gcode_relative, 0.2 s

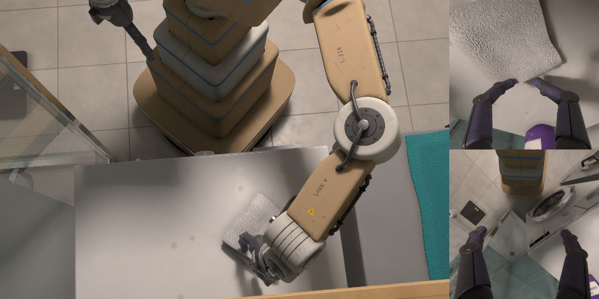R 283 26 1068, 0 0 -100, 0 100 0, 126, tips 0 -74 146, 0 74 147. L 448 505 895, 15 -17 -97, 35 93 -11, 31, tips 0 24 146, 0 -24 147. Camera 495 472 1935, -18 -15 -97, -65 76 0

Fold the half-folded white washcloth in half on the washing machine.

T2 G91 G1 X0.2 Y-0.2 Z-5.1 A-0.1 B0.1 C-0.2 S31.9
